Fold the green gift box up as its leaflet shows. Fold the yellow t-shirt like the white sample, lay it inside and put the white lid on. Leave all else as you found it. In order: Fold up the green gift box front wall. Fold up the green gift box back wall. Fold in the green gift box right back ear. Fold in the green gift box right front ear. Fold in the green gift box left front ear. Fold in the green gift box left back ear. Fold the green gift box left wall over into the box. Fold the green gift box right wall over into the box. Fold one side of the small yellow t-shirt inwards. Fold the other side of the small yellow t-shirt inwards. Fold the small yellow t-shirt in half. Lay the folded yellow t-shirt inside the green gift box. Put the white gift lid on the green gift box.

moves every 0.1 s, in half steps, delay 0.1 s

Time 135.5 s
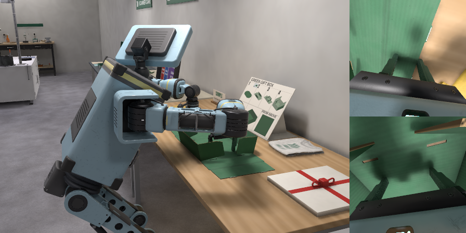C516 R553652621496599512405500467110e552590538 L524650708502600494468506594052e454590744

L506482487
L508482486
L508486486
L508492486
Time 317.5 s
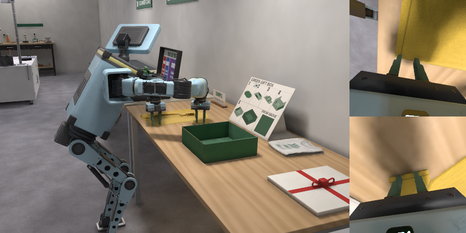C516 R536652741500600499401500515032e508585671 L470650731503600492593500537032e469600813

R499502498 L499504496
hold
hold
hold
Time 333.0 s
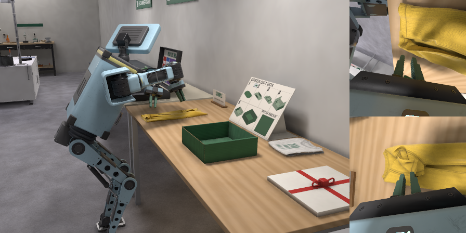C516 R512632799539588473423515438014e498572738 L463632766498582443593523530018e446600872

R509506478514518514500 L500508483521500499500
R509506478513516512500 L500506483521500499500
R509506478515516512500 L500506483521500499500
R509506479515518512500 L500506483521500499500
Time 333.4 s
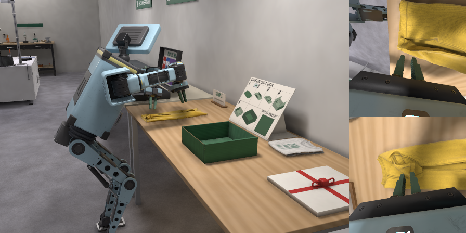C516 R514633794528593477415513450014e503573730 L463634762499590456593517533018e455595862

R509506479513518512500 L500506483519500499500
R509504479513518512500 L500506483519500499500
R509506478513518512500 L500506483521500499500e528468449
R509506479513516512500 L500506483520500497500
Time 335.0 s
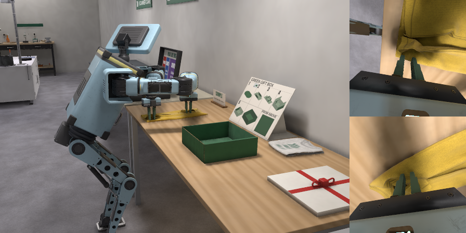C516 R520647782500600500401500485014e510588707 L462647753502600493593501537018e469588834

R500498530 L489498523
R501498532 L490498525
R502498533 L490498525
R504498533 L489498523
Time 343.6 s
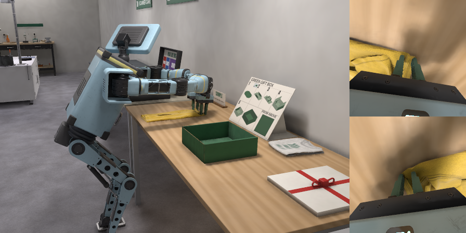C516 R544652789492600499407492463020e505593727 L532651816494600496593507537020e464590847

R495510498500500504495 L495510498499500503496
R495508498 L494510500
R495510498499500503496 L494508500499500503496
R493510498499500503500 L495510498
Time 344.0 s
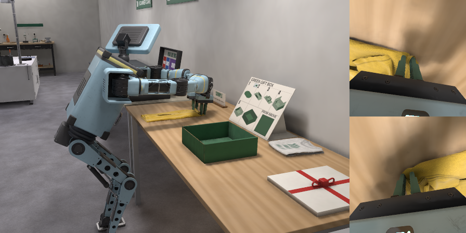C516 R544652788490600499408491463013e505593726 L531651815493600496593508537012e464591847

R493508498 L495510498
R495510498500500504500 L495508498499500503500
R497510497 L496508500
hold
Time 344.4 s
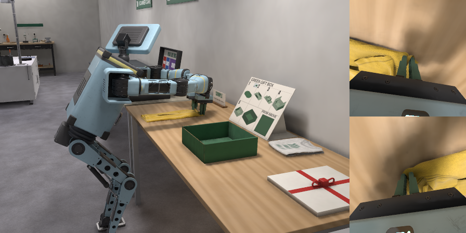C516 R543652788489599499408489463009e505593726 L531651815492600495593509537008e464591848

R497508499498500501500 L498510501
R497510499
L498510501501500502500
hold
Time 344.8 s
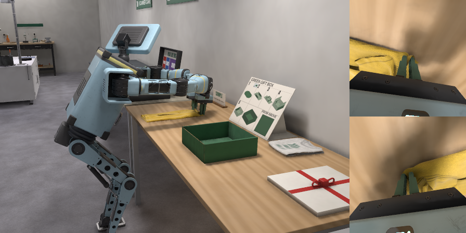C516 R543652788489599498408489463009e505593726 L531651815492600495592509537008e464591848

hold
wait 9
R500502500500500500500 L500502500500500500500
hold
R500502500500500500495 L500502500500500500495
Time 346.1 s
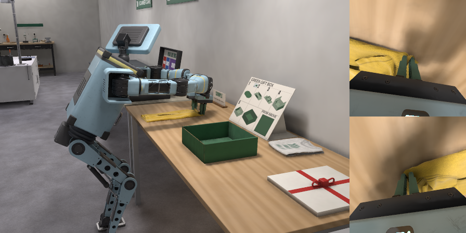C516 R543652788489599498408489463008e505593726 L531651815492600495593509537007e464591848

R500502500
hold
hold
R500500500 L500500500
hold
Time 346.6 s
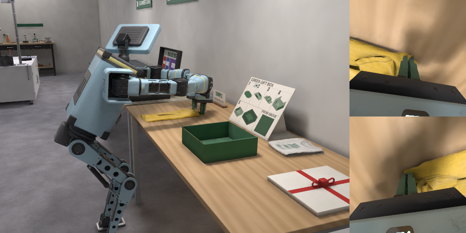C516 R543652788489599498408489463004e505593726 L531651815492600495593509537004e464591848

hold
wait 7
R492496496500500504500 L493494498500500504500
R487486494496500508500 L488486496499500509500
R482470492496502508500 L483470494497500510500
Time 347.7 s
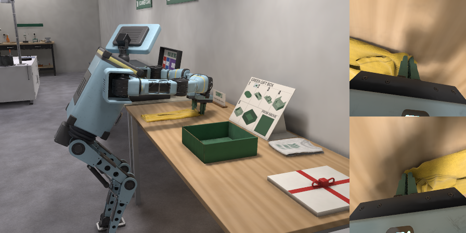C516 R542651788488599498408488463004e505593726 L530650815491599495592511537004e464590848

R477456489496502508500 L478456491495500510500
R474450488497500510500 L475450490497500510500
R472452489497498510500 L473454491497500510500
R470456488 L471456490
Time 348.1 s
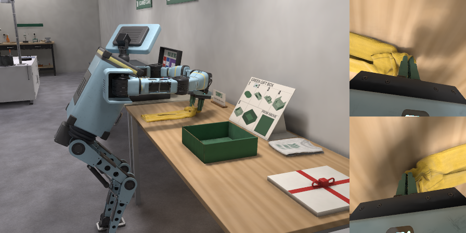C516 R537642786481598496409481464003e506588722 L525641813483598493591519536004e463586849

R469456486 L470456488
R467458487499500498500 L469458486502500499500e489474521
R467460487501502497500e510478464 L469460486501500497500
R467462485502500495500 L467462487500500496500
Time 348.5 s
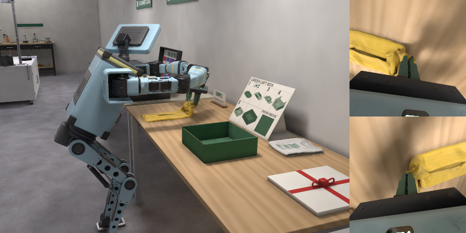C516 R530632783481598495409481464003e509584714 L518631810483598493591519536004e461581854

R465464485502500495500 L465462485502500495500
R464464483502500493500 L465464485502500493500
R462466484504500492500 L464466483503500490500
R462468484503500490500 L464468483503500490500
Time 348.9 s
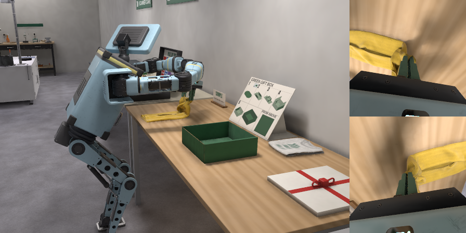C516 R523625780486599497408486464003e510582708 L511624807487599494592514537004e458578859

R461470482505500490500 L462470484505500490500
R459474481506500487500 L460476483504500488500e480476522
R459478481505500485500 L460478483505500483500
R460480483505500483500 L460480483505500483500
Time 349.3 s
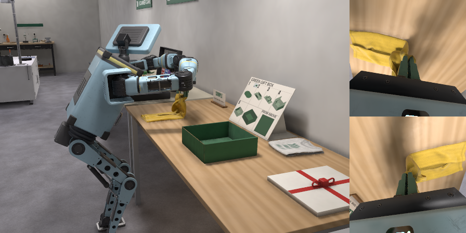C516 R514618776495600501407496464003e511579701 L503617804497600497593504537004e454574863

R460484483505500483500 L462482484505500483500
R465490485506500483500 L467490485506500483500
R470498488508500482500e499486479 L469496486506500481500
R472502489508500482500 L474502488506500481500
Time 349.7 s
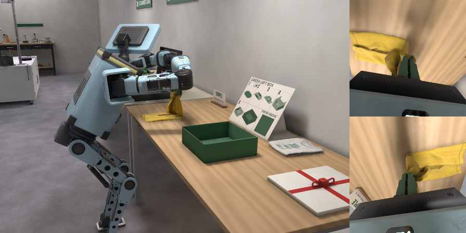C516 R505615773509599505407510464003e511576695 L495614800511599501592489537004e451570867

R474504488508500480500 L475504490506500481500
R477506489508500482500 L478506491506500481500
R480506492507500485500 L480504492505500483500
R485504493504500488500 L485504495504500488500
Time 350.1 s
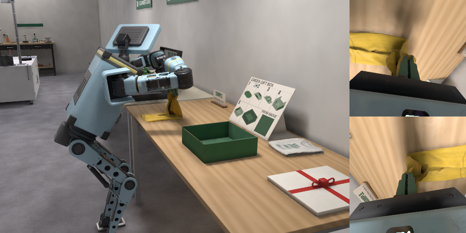C516 R500615770523597512410526465003e510575692 L489614798526596505589474536004e450569868

R490502495503500490500 L490502495503500490500
R495502498
hold
hold
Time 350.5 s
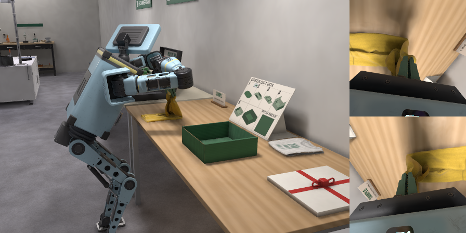C516 R497616769530594514412533466003e510574691 L486615797533594507587467536004e450568868

hold
hold
R503500501 L503502501 B499500500
R505500502 L505502502 B497500500
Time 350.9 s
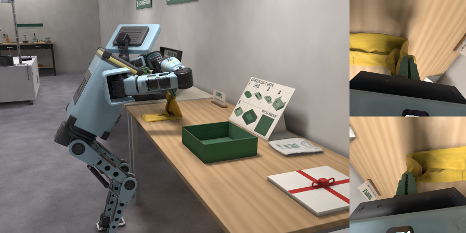C516 R497616769530594514412533466003e510574691 L487615797533594507587467536004e450568868

R507500502 L508500504 B496500500
R510498503 L508498504 B495500500
R512498504 L512500504 B493500500
R515500505 L515500505 B492500500
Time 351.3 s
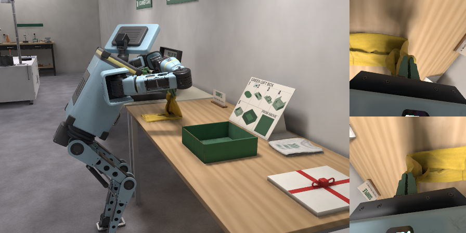C516 R497616769530594514412533466003e509574691 L487615797533594507587467536004e448569868

R515500505 L515498507e498496501 B491500500
R519500506 L520498508e498494501 B490500500
R522500507 L522500507 B489500500
R522500509 L522502507 B488500500
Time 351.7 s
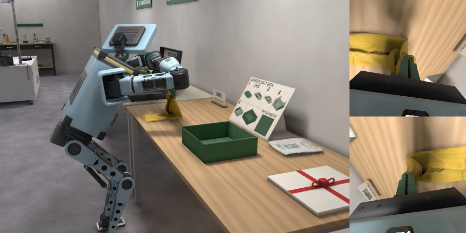C516 R497616769530594514412533466003e505575690 L487615797532594507587467536004e444568866

R524500508 L524500508 B487500500
R524500508 L527498509 B486500500
R527498509 L527500509 B486500500
R528498511 L527500509 B485500499
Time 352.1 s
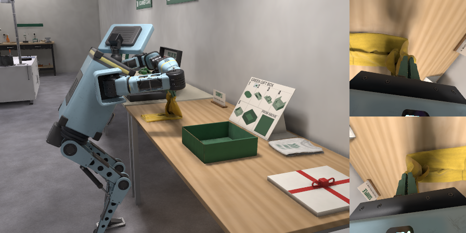C516 R497616769530594514412533466003e498575688 L487615797532594507588467536004e438569864

R529500510 L529500510 B485500499
R529500510 L529500510 B484500500
R531500510 L530500512 B484500500
R531500510 L530500512 B483500500
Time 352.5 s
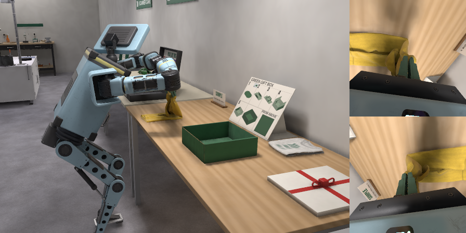C516 R497616769530594514412533466003e493576687 L487615797532594507588468536004e434570861

R532500512 L532500512 B483500500
R530500512 L531500510501500497500 B483500500
R529500510 L531500510 B484500500
R531500510e500494504 L530500512e505496492 B484500500
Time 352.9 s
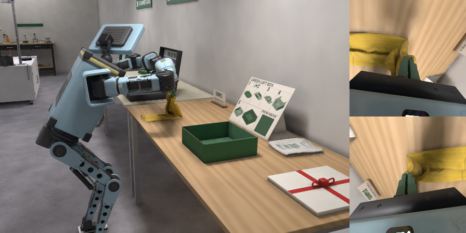C516 R497616769530594514412533466003e486576686 L487615797533594507587467535004e428571858

R531500510 L530498512e502492495 B484500500
R528498511 L529498510e504498494 B485500500
R527498509501500497500 L527500509 B485500500
R527500509 L527502509 B486500500
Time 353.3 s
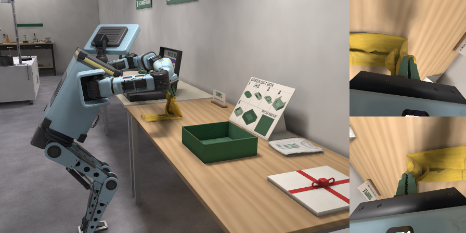C516 R497616769530594514412533466003e478576686 L487615797533594507587467536004e421571854

R526500507 L524500508 B487500500
R524500508 L524498508 B487500500
R522500509 L522500509 B488500499
R518498508 L520500508 B489500499
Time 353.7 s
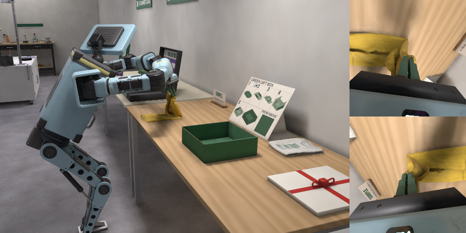C516 R497616769531594514412534466003e473576686 L486615797533594507588467535004e417571850

R517500506 L519500506 B491500500
R517500505 L517500505 B492500500
R515500505 L515500505 B493500500
R512500504 L510500505 B494500500
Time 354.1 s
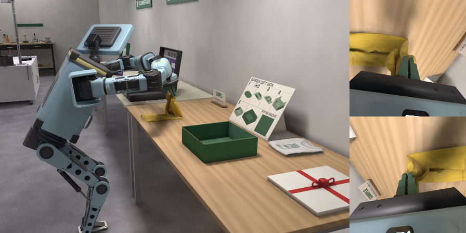C516 R497616769531594514412534466003e470576686 L487615797533594507588467535004e415572848

R508500504 L508500504 B495500500
R507500502 L508500504 B496500500
hold
hold
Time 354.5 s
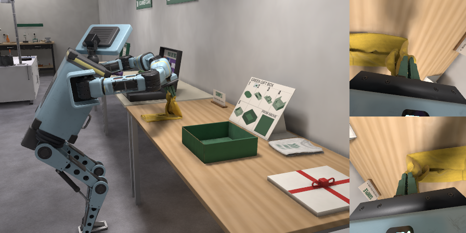C516 R497616769531594514412534466003e468576686 L486615797533594507587467535004e413572847

hold
hold
hold
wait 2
R495502498502500495500 L495504498502500495500
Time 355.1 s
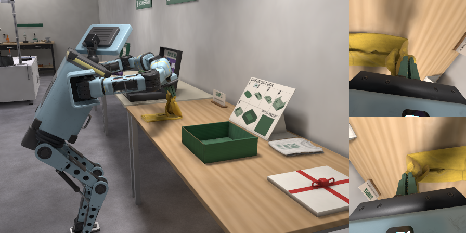C516 R497616769531594514412534466003e468576686 L486615797533594507587467535004e413572846

R488506496505500490500 L490506495503500490500
R483510494507500485500 L482508492503500484500
R480512492508500482500 L478512491506500481500
R478512491508498480500 L478514491507500478500
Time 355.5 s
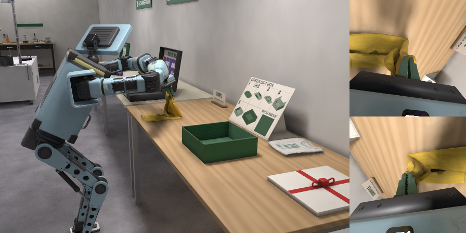C516 R494618768539590518416543468003e468577683 L484616795541591509584458535004e412572849

R476512492508500480500 L477512489505500479500
R475518490508500480500 L475516490506500481500
R472522489508500480500 L473522491508500480500
R470526488508500480500 L470526488507500478500
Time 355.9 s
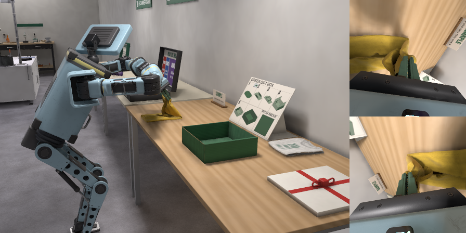C516 R488622766554581524425559471003e468581677 L478620793557581514575442532004e409575853

R469528486508500480500 L467528487505500479500
R469530486508500480500 L467530487505500479500
R469532486508500480500 L470532488507500478500
R469532486509500479500 L470532488508500480500
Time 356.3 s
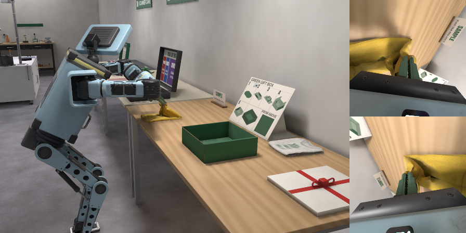C516 R481628763565570528435571475003e468586674 L471627790570570517564429530004e408580854

R470534488509502479500 L470532488508500480500
R470534488507502478500 L470534488505498479500e513524489
R471536490507500478500e502528512 L472536489505498479500
R472536487508500480500 L472536489508500480500
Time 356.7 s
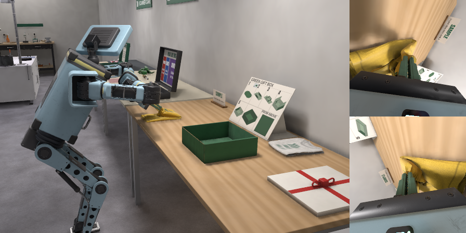C516 R475635760575559532445581479003e468592674 L465634788578559520553420527004e410585853

R474534488508500482500 L472534489506500481500
R472536489507500485500 L474536488505500483500
R475532490506500487500 L477532489503500486500
R482526492503500490500 L482526492504500488500
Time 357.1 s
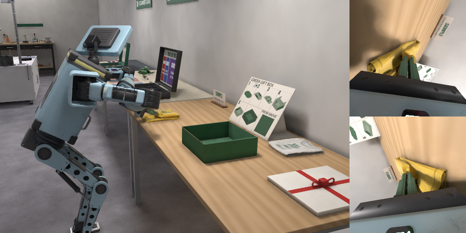C516 R468643758582545535457589485003e467601677 L458642785586546522540412524004e414595847

R487518494502500493500 L488518496504500492500
L493510498
hold
R500500500 L500500500
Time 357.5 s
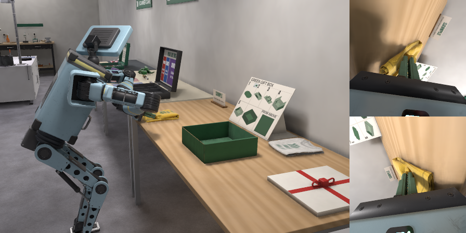C516 R466645757583542536460591485003e466604678 L457644785588542522538410523004e414597846

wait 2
R504494500 L503494501
R507488502500500500515 L506488504500500500514
R507484502 L508484505
R507484502500500500526 L508482504500500500523
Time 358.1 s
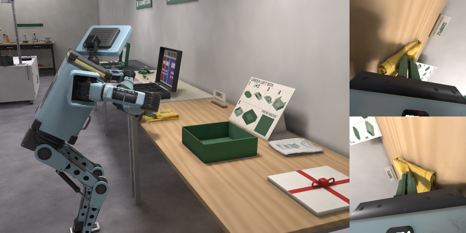C516 R467644757583542536460591485009e467603678 L457643785588542522538410523013e414596846

R508484504 L505484502
R505486502500500500515 L503488503500500500516
R497488499 L496490501e502486499
R487490494 L488490496e504490499
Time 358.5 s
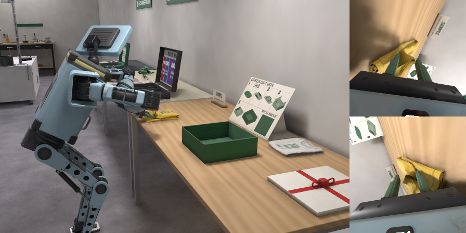C516 R468641758583543535460590485048e467601677 L459640786588542523538410523048e413594848

R475494490 L475494490e505502492
R463500486499500503508 L464498483499500503508
R453500483498500505500e500508517 L456498478498500507500
R450496480495502510500e501506519 L453494477497500510500
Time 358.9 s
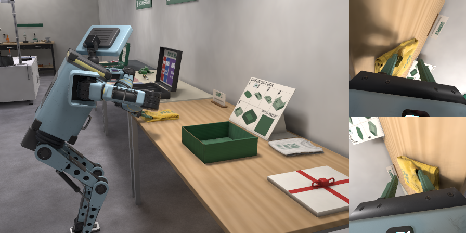C516 R462639755583544535459590485056e467602679 L452638783587544522539411523056e415595845

R462490484492502518500 L461490482495500517500
R478486493490500525500 L477486489493500526500
R490484497489500528500 L490482495492498531500e496468512
R494480496489500528500e507462489 L495478498491498529500e496446512
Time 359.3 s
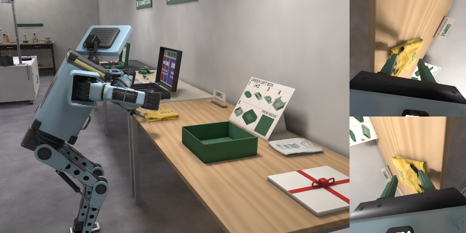C516 R455637752577555533448583481056e467602680 L445636780581555520550417526056e416595844

R494478496487500528500e507444491 L497478499491500529500e493440515
R495480498487500528500e507442489 L497480499491500529500e489444517
R501486502489500528500e503448484 L500486500491500529500e490462519
R507492502489500528500e503466480 L505492502492500531500
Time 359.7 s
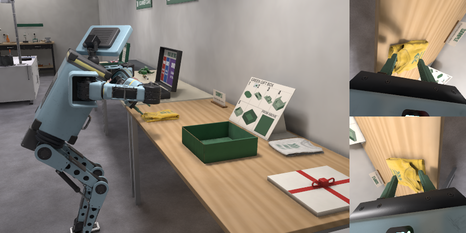C516 R454633752563573527432568474056e468591678 L444632780567573517567432530056e414583847

R512498504490500529500e499484481 L510498503490500531500
R513502506490498529500 L512502504490500529500
R515502505490498529500 L512502504489500528500
R515502505489500528500 L512502504491502527500
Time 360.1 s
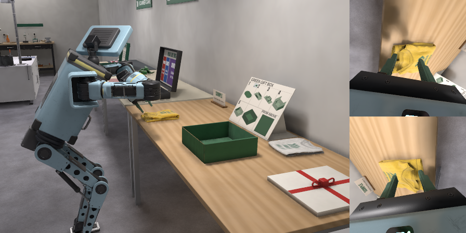C516 R456632753545587521419550469056e468587674 L446631780548587511580451534056e411581851

R513500506489500528500 L512502504491502529500
R511500507490498529500 L512502504491500529500
R513502506490498529500 L512502504491500529500
R513502506489500528500 L512500504491500529500
